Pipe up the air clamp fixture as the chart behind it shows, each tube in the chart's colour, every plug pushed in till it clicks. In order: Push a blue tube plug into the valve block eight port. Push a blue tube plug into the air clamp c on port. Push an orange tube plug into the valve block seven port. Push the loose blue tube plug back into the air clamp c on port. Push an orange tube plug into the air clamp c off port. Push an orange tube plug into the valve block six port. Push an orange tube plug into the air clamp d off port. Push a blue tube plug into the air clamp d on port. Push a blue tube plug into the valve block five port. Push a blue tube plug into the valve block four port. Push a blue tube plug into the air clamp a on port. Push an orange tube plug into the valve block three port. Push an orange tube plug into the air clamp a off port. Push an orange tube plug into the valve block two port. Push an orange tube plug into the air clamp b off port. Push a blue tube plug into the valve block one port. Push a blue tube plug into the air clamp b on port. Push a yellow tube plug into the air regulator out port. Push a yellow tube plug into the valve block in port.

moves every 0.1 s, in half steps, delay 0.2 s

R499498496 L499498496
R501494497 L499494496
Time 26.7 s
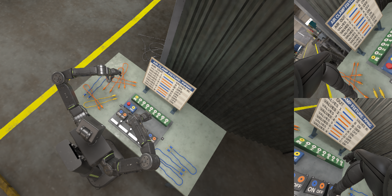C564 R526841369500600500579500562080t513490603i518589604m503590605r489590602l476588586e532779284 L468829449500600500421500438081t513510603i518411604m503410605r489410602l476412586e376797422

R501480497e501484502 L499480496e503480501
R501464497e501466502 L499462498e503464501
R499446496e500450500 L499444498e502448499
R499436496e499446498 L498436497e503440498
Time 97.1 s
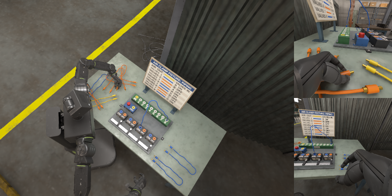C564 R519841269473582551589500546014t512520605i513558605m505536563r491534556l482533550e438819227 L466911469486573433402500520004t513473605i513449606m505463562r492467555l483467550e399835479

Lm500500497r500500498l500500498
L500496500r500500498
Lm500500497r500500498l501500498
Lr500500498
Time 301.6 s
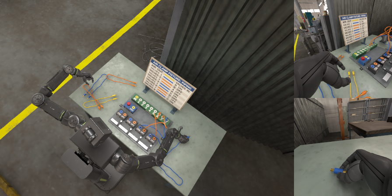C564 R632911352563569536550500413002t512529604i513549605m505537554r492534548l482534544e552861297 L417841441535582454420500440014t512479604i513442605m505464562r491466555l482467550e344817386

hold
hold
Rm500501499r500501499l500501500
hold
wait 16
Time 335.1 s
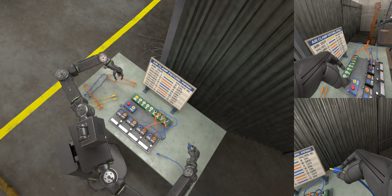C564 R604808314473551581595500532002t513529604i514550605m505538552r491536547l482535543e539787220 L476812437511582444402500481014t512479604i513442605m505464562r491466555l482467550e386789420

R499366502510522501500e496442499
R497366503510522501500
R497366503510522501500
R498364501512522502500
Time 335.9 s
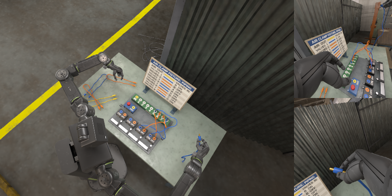C564 R605764316494541591600500507002t513530604i514550605m505538552r491536547l482535543e537770219 L476812437511582444402500481014t512479604i513442605m505464562r491466555l482467550e386788420

R488366511511518499500
R475370520511514499500
R462378530511508499500e498442535
R441392543509498499500
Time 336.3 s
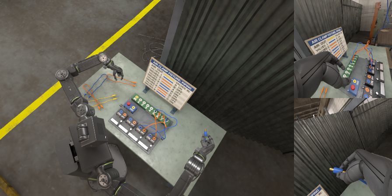C564 R605742317504535594600500496002t513530604i514550605m505538552r491536547l482535543e538761222 L476812437511582444402500481014t512479604i513442605m505464562r491466555l482467550e386788420

R427408553506488500500
R412426563504480499500
R406442569502474499500
R401450572502470499500
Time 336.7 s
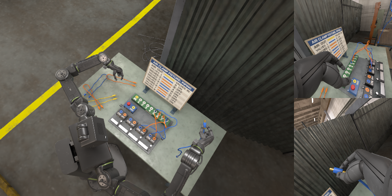C564 R596724325502531595600500498002t513530604i514550605m505538552r491536547l482535543e537752228 L476812437511582444402500481014t512479604i513442605m505464562r491466555l482467550e386788420

R401454572502470501500t503526488i505473486e501470538
R401456572502468501500e500468542
R399456572502468501500
R399456572502468501500
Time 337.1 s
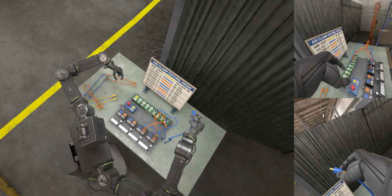C564 R579716337487530595599500514002t513529604i513550605m505538552r491536547l482535543e538747234 L476812437511582444402500481014t512479604i513442605m505464562r491466555l482467550e386788420

R399456572502470501500
R401456572502470501500
R400456574504470501500
R398456573504468501500e494472569
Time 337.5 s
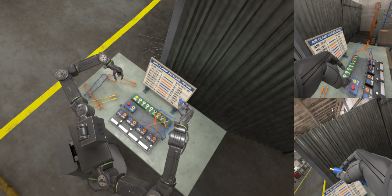C564 R565710348473529592596500529002t513529604i513550605m505538552r491536547l482535543e538742242 L476812437511582444402500481014t512479604i513442605m505464562r491466555l482467550e386788420

R398456573502468501500
R399454572502468501500
R404458567502472501500
R431470548502480501500
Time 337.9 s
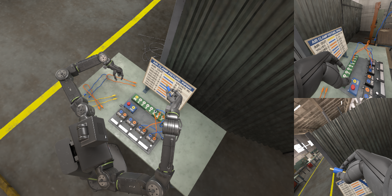C564 R546702363455528585588500547002t513529604i513550605m505538552r491536547l482535543e537737253 L476812437511582444402500481014t512479604i513442605m505464562r491466555l482467550e386788420

R461482524
hold
R495498494502498501500
hold
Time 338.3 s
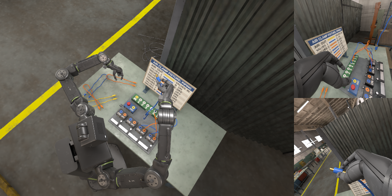C564 R535697371446528579583500556002t513529604i513550605m505538552r491536547l482535543e535734264 L476812438511582444402500481014t512479604i513442605m505464562r491466555l482467550e386789420

hold
R474488515502492501500
R452478535502486501500
R438472544500482500500
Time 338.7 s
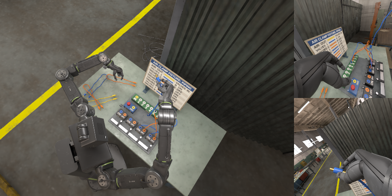C564 R535697370445527579582500557002t513529604i513550605m505538552r491536547l482535543e535734264 L476812437511582444402500481014t512479604i513442605m505464562r491466555l482467550e386788420

R442474541500484500500
R453480530500486500500e481486542
R465484519502490501500
R479490508
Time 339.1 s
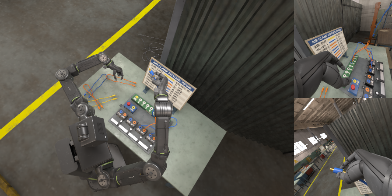C564 R526693377439527574577500564002t513529604i513550605m505538552r491536547l482535543e533733272 L476812438511582444402500481014t512479604i513442605m505464562r491466555l482467550e386789420

hold
hold
hold
hold
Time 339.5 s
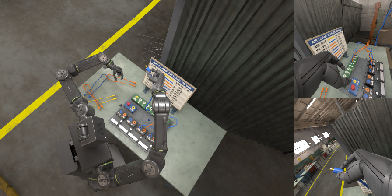C564 R522691380435526572574500567002t513529604i513550605m505538552r491536547l482535543e531731276 L476812437511582444402500481014t512479604i513442605m505464562r491466555l482467550e386788420

hold
hold
hold
hold
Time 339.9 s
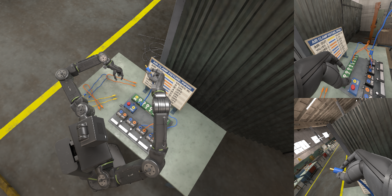C564 R522692380435526572574500567002t513529604i513550605m505538552r491536547l482535543e531731276 L476812437511582444402500481014t512479604i513442605m505464562r491466555l482467550e386788420

hold
hold
hold
hold
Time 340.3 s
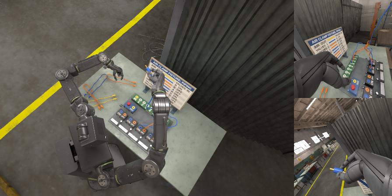C564 R522691380435526572574500567002t513529604i513550605m505538552r491536547l482535543e531731276 L476812437511582444402500481014t512479604i513442605m505464562r491466555l482467550e386788420

Rt502526488
hold
hold
hold
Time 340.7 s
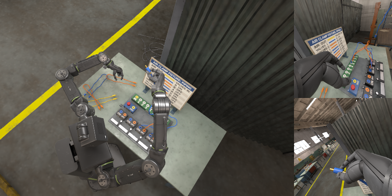C564 R522692380435526572574500567002t512529604i513550605m505538552r491536547l482535543e531731276 L476812437511582444402500481014t512479604i513442605m505464562r491466555l482467550e386788420

hold
hold
hold
hold
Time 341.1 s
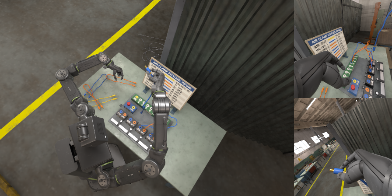C564 R522691380435526572574500567002t511529604i513550605m505538552r491536547l482535543e531731276 L476812437511582444402500481014t512479604i513442605m505464562r491466555l482467550e386788420

Rt506526488
hold
hold
hold
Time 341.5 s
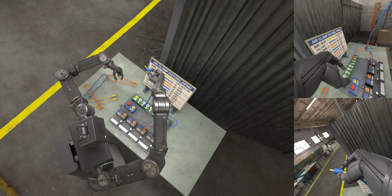C564 R522692380435526572574500567002t511529604i513550605m505538552r491536547l482535543e531731276 L476812437511582444402500481014t512479604i513442605m505464562r491466555l482467550e386788420

hold
hold
hold
hold
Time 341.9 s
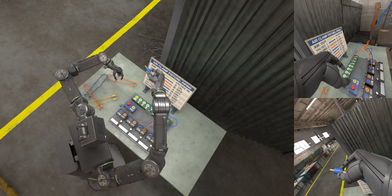C564 R522691380435526572574500567002t511529604i513550605m505538552r491536547l482535543e531731276 L476812437511582444402500481014t512479604i513442605m505464562r491466555l482467550e386788420

hold
hold
hold
hold
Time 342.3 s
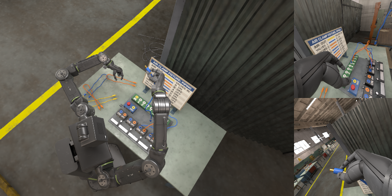C564 R522691380435526572574500567002t511529604i513550605m505538552r491536547l482535543e531731276 L476812437511582444402500481014t512479604i513442605m505464562r491466555l482467550e386788420

hold
hold
hold
hold
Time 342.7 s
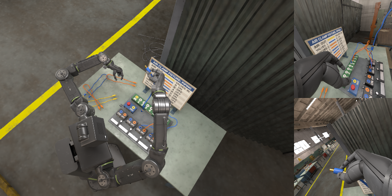C564 R522691380435526572574500567002t511529604i513550605m505538552r491536547l482535543e531731276 L476812437511582444402500481014t512479604i513442605m505464562r491466555l482467550e386788420

hold
hold
hold
hold
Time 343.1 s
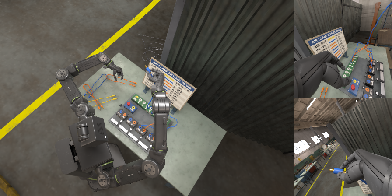C564 R522692380435526572574500567002t511529604i513550605m505538552r491536547l482535543e531731276 L476812437511582444402500481014t512479604i513442605m505464562r491466555l482467550e386788420

hold
hold
hold
hold
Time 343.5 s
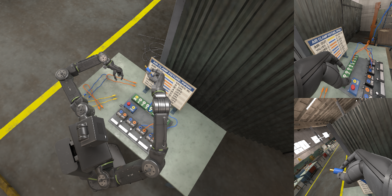C564 R522691380435526572574500567002t511529604i513550605m505538552r491536547l482535543e531731276 L476812437511582444402500481014t512479604i513442605m505464562r491466555l482467550e386788420

B500503503
B501511512
B502521525
B503531537
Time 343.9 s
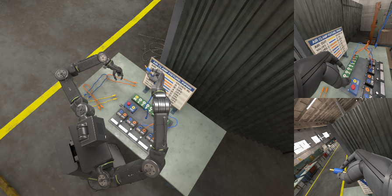C564 R522691381435526571574500567002t511529604i513550605m505538552r491536547l482535543e531731277 L475812438511582444402500481014t512479604i513442605m505464562r491466555l482467550e385788420

Rt506526488 B503539547
B503546555
B503551560
B503553563
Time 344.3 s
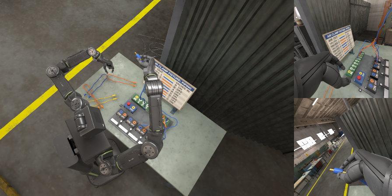C564 R506692404427526563565500576002t512529604i513550605m505538552r491536547l482535543e528731298 L454812455517582446405500469014t512479604i513442605m505464562r491466555l482467550e369788426

B503553563
B503550560
B503546555
B503539547
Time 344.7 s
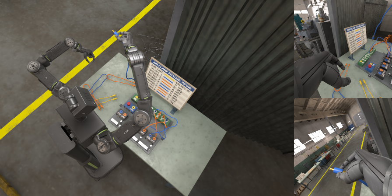C564 R475692437416526548550500587002t513529604i513550605m505538552r491536547l482535543e518731336 L414812477528582450412500452014t512479604i513442605m505464562r491466555l482467550e338788432

B502531537
B501522526
B501512514
hold
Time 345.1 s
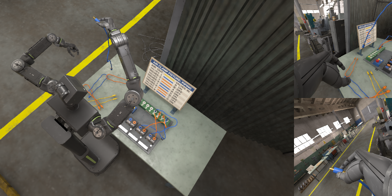C564 R453692455411527537539500592002t513529604i513550605m505538552r491536547l482535543e507731362 L387813487534582453419500441014t512479604i513442605m505464562r491466555l482467550e313788432

hold
hold
hold
hold
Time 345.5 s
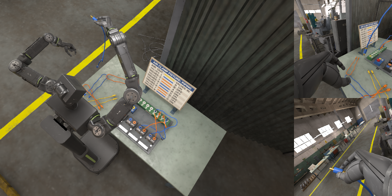C564 R450691456410526535537500593002t513529604i513550605m505538552r491536547l482535543e504731367 L383812487534582454420500440014t512479604i513442605m505464562r491466555l482467550e309788432

hold
hold
hold
hold
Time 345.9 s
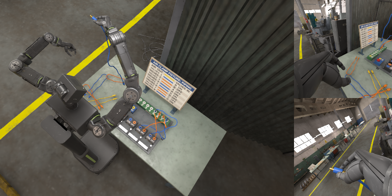C564 R448692457410526535537500593002t514529604i513550605m505538552r491536547l482535543e503731368 L382813488535582454420500440014t512479604i513442605m505464562r491466555l482467550e309788432

hold
Rt503526488
hold
hold
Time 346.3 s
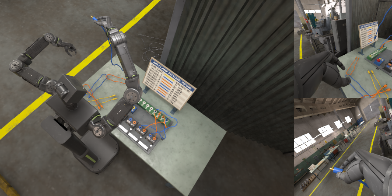C564 R450691456410526535537500593002t514529604i513550605m505538552r491536547l482535543e504731367 L383812487534582454420500440014t512479604i513442605m505464562r491466555l482467550e309788432

hold
hold
hold
hold
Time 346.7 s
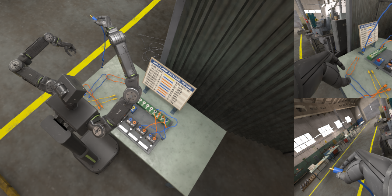C564 R449692457410526535537500593002t513529604i513550605m505538552r491536547l482535543e503731367 L382812488535582454420500440014t512479604i513442605m505464562r491466555l482467550e309788432

hold
hold
hold
hold
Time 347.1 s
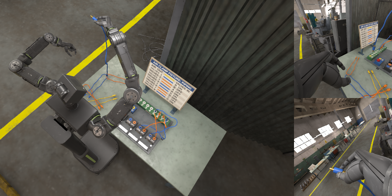C564 R449692457410526535537500593002t513529604i513550605m505538552r491536547l482535543e504731367 L383812487535582454420500440014t512479604i513442605m505464562r491466555l482467550e309788432

hold
hold
hold
hold
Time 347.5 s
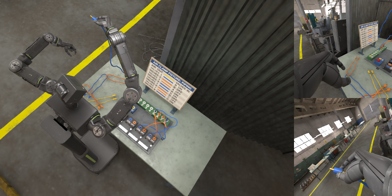C564 R449691457410526535537500593002t513529604i513550605m505538552r491536547l482535543e503731367 L383812488535582454420500440014t512479604i513442605m505464562r491466555l482467550e309788432

Rt502526488i506473485
hold
hold
hold
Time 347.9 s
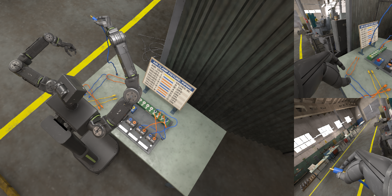C564 R449692457410526535537500593002t513529604i513549605m505538552r491536547l482535543e503731367 L383812488535582454420500440014t512479604i513442605m505464562r491466555l482467550e309788432

hold
hold
hold
hold
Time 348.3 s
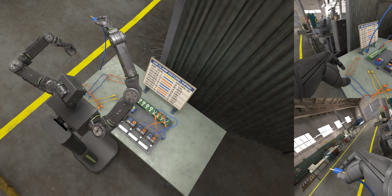C564 R449691457410526535537500593002t512529604i513549605m505538552r491536547l482535543e503731367 L383812488535582454420500440014t512479604i513442605m505464562r491466555l482467550e309788432

hold
hold
hold
hold
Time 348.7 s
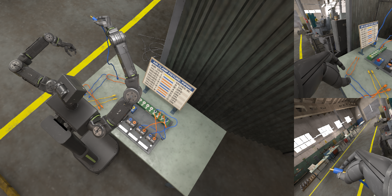C564 R449692457410526535537500593002t512529604i513549605m505538552r491536547l482535543e503731367 L383812488535582454420500440014t512479604i513442605m505464562r491466555l482467550e309788432

hold
hold
hold
hold
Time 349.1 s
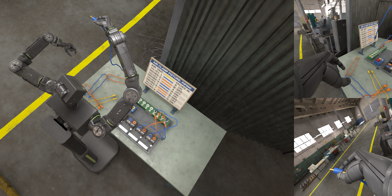C564 R449692457410526535537500593002t512529604i513549605m505538552r491536547l482535543e503731367 L383812488535582454420500440014t512479604i513442605m505464562r491466555l482467550e309788432

hold
hold
hold
hold
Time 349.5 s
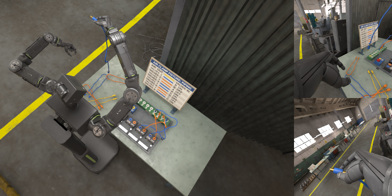C564 R449692457410526535537500593002t512529604i513549605m505538552r491536547l482535543e503731367 L383812488535582454420500440014t512479604i513442605m505464562r491466555l482467550e309788432

hold
hold
hold
hold
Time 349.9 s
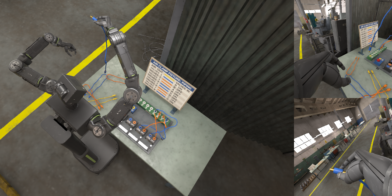C564 R449691457410526535537500593002t512529604i513549605m505538552r491536547l482535543e503731367 L383812488535582454420500440014t512479604i513442605m505464562r491466555l482467550e309788432

hold
hold
hold
hold
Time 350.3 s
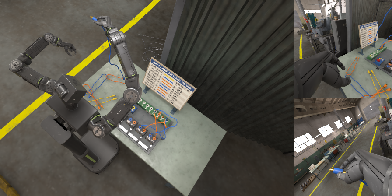C564 R449692457410526535537500593002t512529604i513549605m505538552r491536547l482535543e503731367 L383812488535582454420500440014t512479604i513442605m505464562r491466555l482467550e309788432

hold
hold
hold
hold
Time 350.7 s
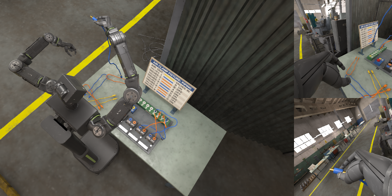C564 R449692457410526535537500593002t512529604i513549605m505538552r491536547l482535543e503731367 L383812488535582454420500440014t512479604i513442605m505464562r491466555l482467550e309788432

Rt505526488i506473486
hold
hold
hold
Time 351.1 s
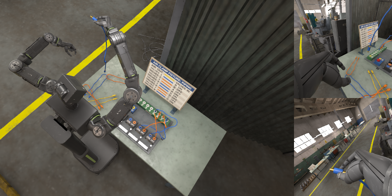C564 R449691457410526535537500593002t512529604i513549605m505538552r491536547l482535543e503731367 L383812488535582454420500440014t512479604i513442605m505464562r491466555l482467550e309788432

hold
hold
hold
hold
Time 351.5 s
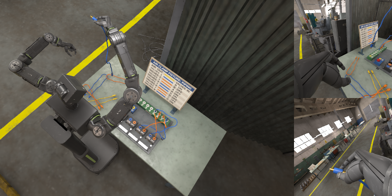C564 R449692457410526535537500593002t512529604i513549605m505538552r491536547l482535543e503731367 L383812488535582454420500440014t512479604i513442605m505464562r491466555l482467550e309788432

hold
hold
hold
hold
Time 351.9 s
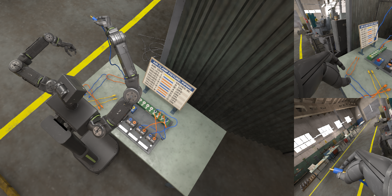C564 R449692457410526535537500593002t512529604i513549605m505538552r491536547l482535543e503731367 L383812488535582454420500440014t512479604i513442605m505464562r491466555l482467550e309788432

hold
hold
hold
hold
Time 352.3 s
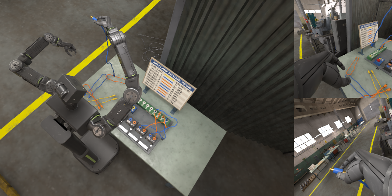C564 R449691457410526535537500593002t512529604i513549605m505538552r491536547l482535543e503731367 L383812488535582454420500440014t512479604i513442605m505464562r491466555l482467550e309788432

hold
hold
hold
hold
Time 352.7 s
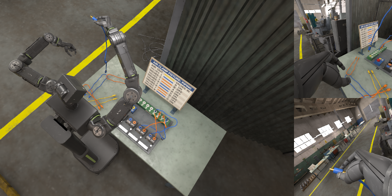C564 R449691457410526535537500593002t512529604i513549605m505538552r491536547l482535543e503731367 L383812488535582454420500440014t512479604i513442605m505464562r491466555l482467550e309788432

hold
hold
hold
hold
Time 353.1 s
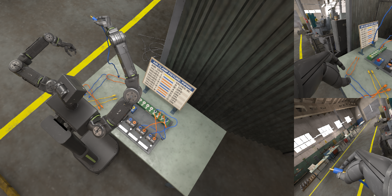C564 R449692457410526535537500593002t512529604i513549605m505538552r491536547l482535543e503731367 L383812488535582454420500440014t512479604i513442605m505464562r491466555l482467550e309788432

hold
hold
hold
hold
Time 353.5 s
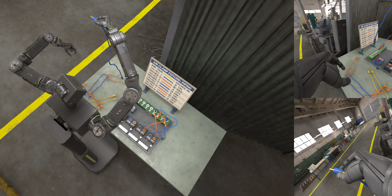C564 R449692457410526535537500593002t512529604i513549605m505538552r491536547l482535543e503731367 L383812488535582454420500440014t512479604i513442605m505464562r491466555l482467550e309788432

hold
hold
hold
hold
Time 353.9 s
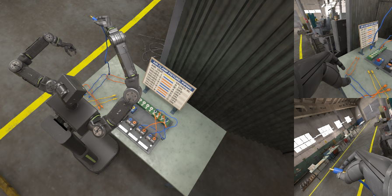C564 R449691457410526535537500593002t512529604i513549605m505538552r491536547l482535543e503731367 L383812488535582454420500440014t512479604i513442605m505464562r491466555l482467550e309788432

hold
hold
hold
hold
